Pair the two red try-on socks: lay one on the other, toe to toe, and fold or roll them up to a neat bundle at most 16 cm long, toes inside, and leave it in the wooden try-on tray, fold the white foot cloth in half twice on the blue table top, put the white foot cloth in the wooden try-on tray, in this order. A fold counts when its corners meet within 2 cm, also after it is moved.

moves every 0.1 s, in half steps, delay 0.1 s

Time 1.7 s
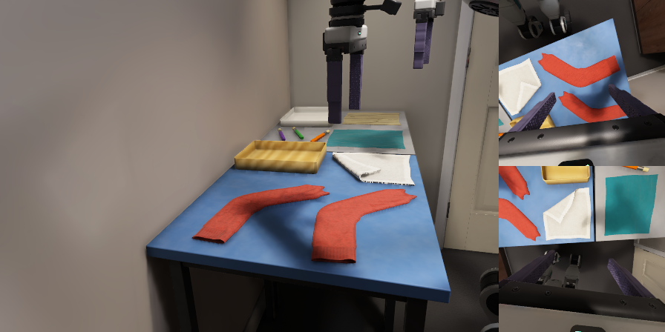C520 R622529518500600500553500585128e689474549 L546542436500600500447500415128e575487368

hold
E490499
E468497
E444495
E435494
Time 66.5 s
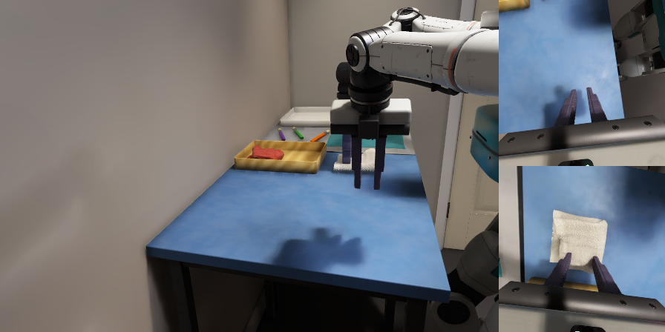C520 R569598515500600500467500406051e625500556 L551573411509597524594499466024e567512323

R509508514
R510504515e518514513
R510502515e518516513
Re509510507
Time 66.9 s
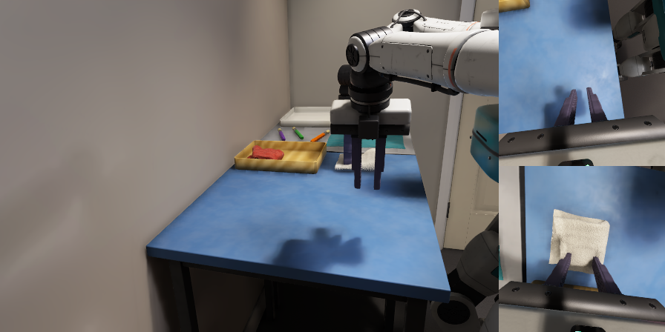C520 R571599518499600500467499406051e628502558 L551573411509597524594499466024e567512323

hold
hold
hold
R501482504
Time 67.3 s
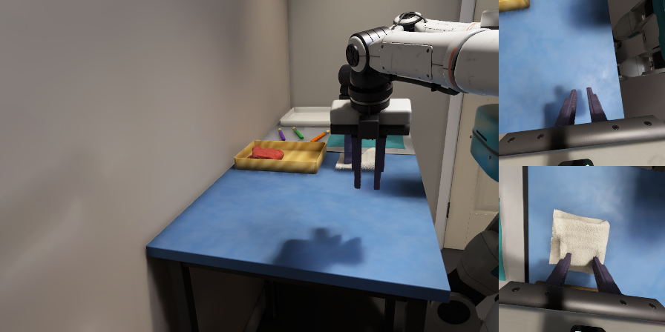C520 R571599518500600500467500406051e628502559 L551573411509597524594499466024e567511323

R501466508496500501500
R506466523479500508500
R513476542462500512500
R518484553452500516500
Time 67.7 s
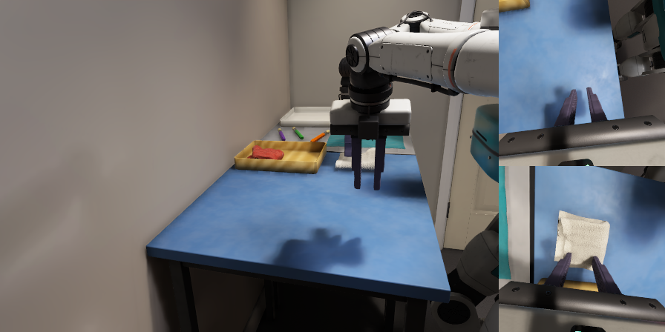C520 R573592523495599485467484407051e642504564 L551573411509597524594499466024e567512323

R518492555449500517500
R516498554449500519500
R518500553453500517500
R514502544463500514500
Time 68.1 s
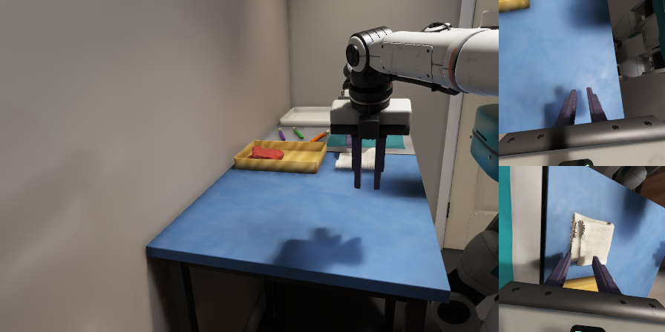C520 R577591535482585450471447420051e661514568 L551573411509597524594499466024e568512323

R509504531472500510500
R504502516485500506500
hold
hold
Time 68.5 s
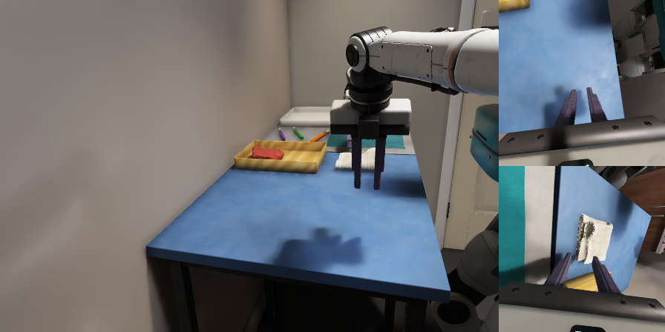C520 R578592540478576439474435428051e663516568 L551573411509597524594499466024e567511323

hold
R496498495503482501478
R491494493503460501500
R486490490503444501500
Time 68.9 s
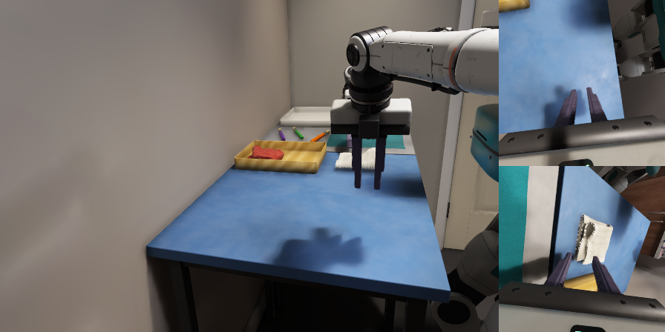C520 R577591539487577438485436424051e657516568 L551573411509597524594499466024e567511323

R483490489503436501500e388488480
R481492490504432500500e383492471
R479490491504430500500e383500460
R481494488504430500500e388504452
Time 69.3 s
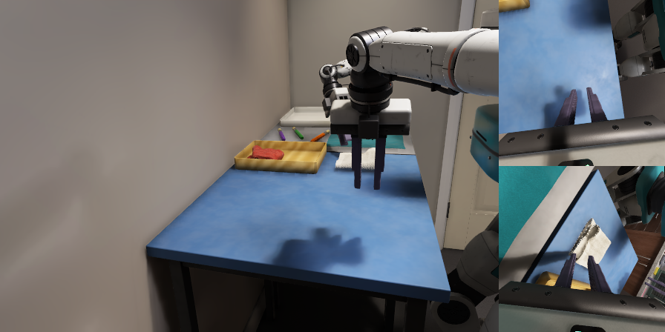C520 R573589537517578440524438425029e632515562 L551573411509597524594499466024e567511324

R481498488504430500500e396504443
R481502488503430501500e404508437
R479504491503430503500e414506434
R481508490503430503500
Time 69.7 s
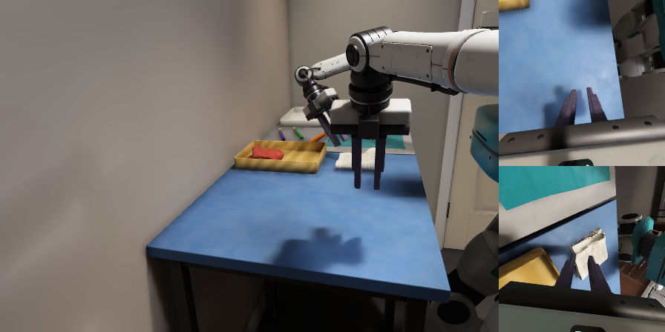C520 R569589534544580459559440447029e611516548 L551573411509597524594499466024e567511324

R484512491504434500500
R488518492504450500500
R493520494503470501500
R499514498501486502500
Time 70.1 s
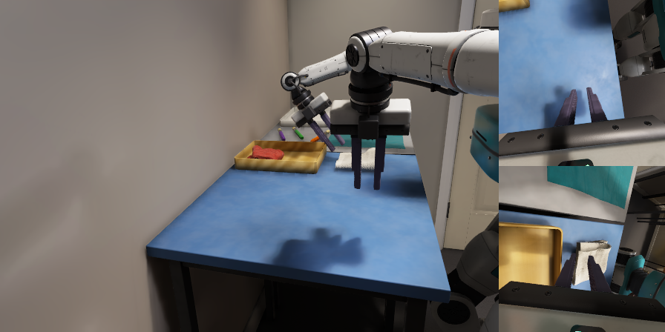C520 R566593532555581480576441472029e601518538 L551573411509597524594499466024e567512324

R500506500
hold
hold
R507512497
R515522494
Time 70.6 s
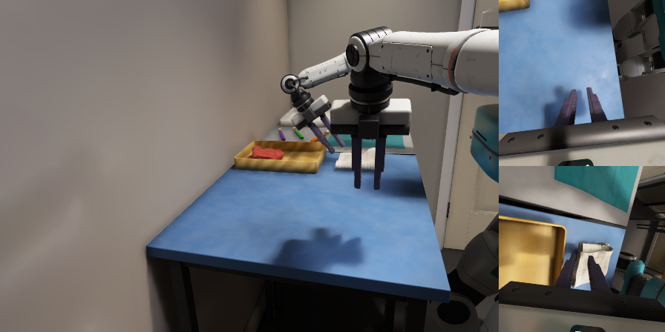C520 R566593532555581481576442472029e602518539 L551573411509597524594499466024e567512323

R517526494
R515522494
R509512497
hold
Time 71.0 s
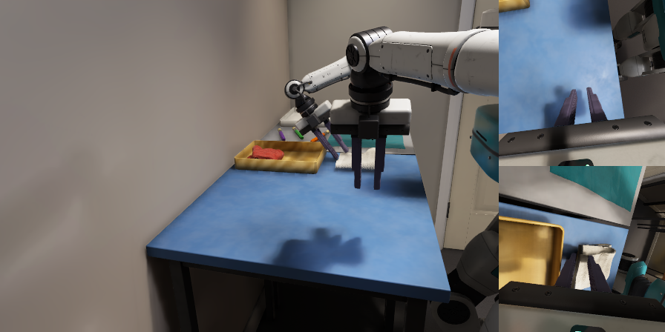C520 R570598531555581481576442472029e604519541 L551573411509597524594499466024e567512323

hold
hold
R500500500500500500472
hold
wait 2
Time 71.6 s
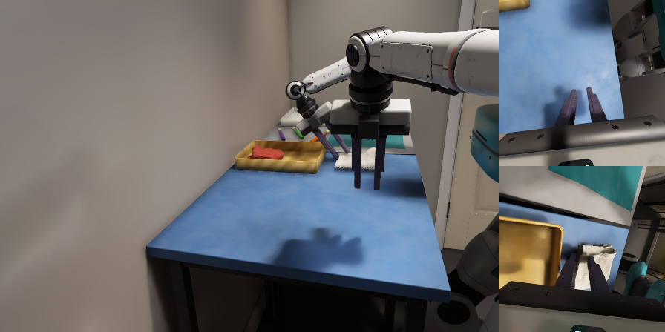C520 R570598531555581481576442472010e604519541 L551573411509597524594499466024e567512323

hold
hold
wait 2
R500492504
R501482508
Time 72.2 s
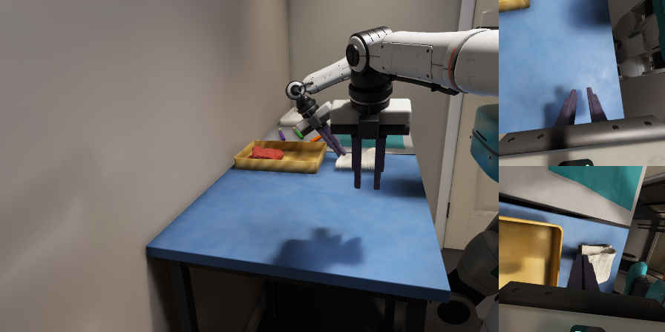C520 R570598531555581481576442472003e604519541 L551573411509597524594499466024e567512323

R507484512
R512492515
R512504515499500498500
R511512513
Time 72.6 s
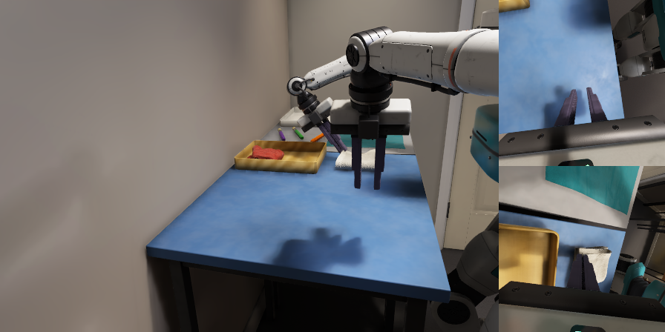C520 R572596535555581480576441472003e606518544 L551573411509597524594499466024e567512323

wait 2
R500500500
hold
R500500500500500500527
hold
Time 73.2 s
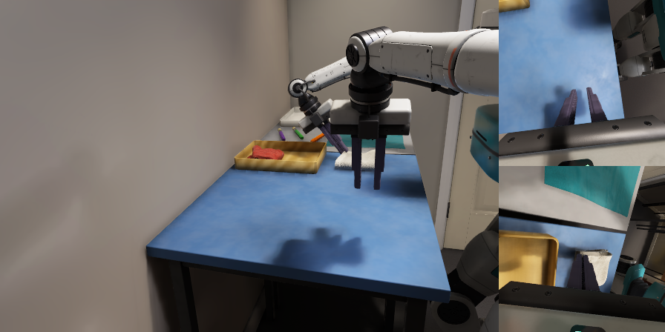C520 R573597535555581480576441472003e606518544 L551573411509597524594499466024e567512323

hold
hold
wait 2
R498498501
R490484502500502500500
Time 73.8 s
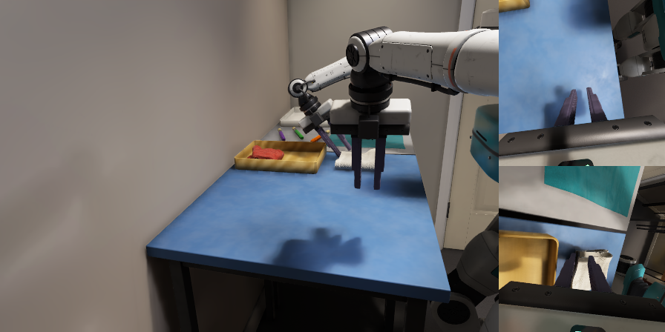C520 R573597535555581480576441472030e606518544 L551573411509597524594499466024e567512323

R484468504503508501500
R488466502511526507500
R497470499521546509500
R504472492524560512500e562450552
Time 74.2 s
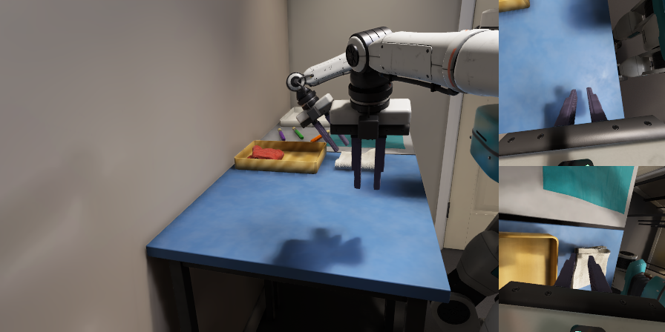C520 R570591536550584478573446459030e610513548 L551573411509597524594499466024e567512323

R507474485526564512500
R513482478526566512500
R514490474526566514500
R515494471526566514500
